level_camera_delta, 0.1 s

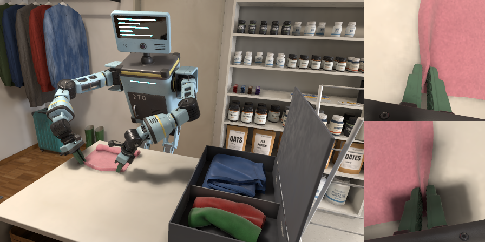R -500 649 1098, 44 90 -4, -26 8 -96, 8. L -291 649 1035, -41 90 18, 24 -8 97, 9. Base. Camera 1467, 1 35 94, 100 -4 0

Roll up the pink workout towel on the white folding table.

R500502503500500500498 L501503502501500500498 B500500500
